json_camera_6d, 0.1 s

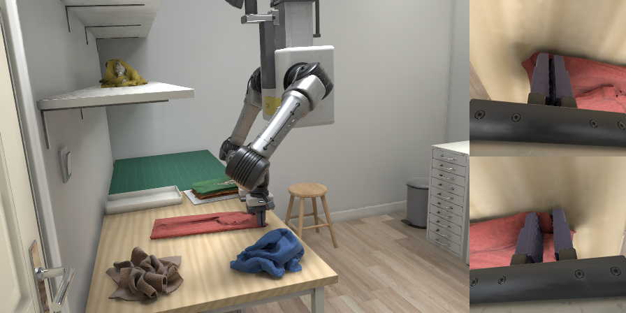R 70 220 1564, 6 97 22, 99 -9 12, 16. L 97 241 1439, 7 97 22, -99 9 -11, 4. Base. Camera 576, -6 -97 -22
{"right": {"position": [0.070, 0.220, 1.564], "rotation": [-0.132, -0.206, 0.970, 0.989, -0.087, 0.116], "gripper": 0.016}, "left": {"position": [0.097, 0.241, 1.439], "rotation": [0.131, 0.209, -0.969, -0.989, 0.092, -0.114], "gripper": 0.004}, "base": [0.000, 0.000, 0.000]}

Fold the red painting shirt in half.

{"right": {"position": [0.073, 0.217, 1.565], "rotation": [-0.132, -0.206, 0.970, 0.990, -0.082, 0.117], "gripper": 0.030}, "left": {"position": [0.100, 0.236, 1.438], "rotation": [0.132, 0.209, -0.969, -0.990, 0.080, -0.117], "gripper": 0.018}, "base": [0.000, 0.000, 0.000]}
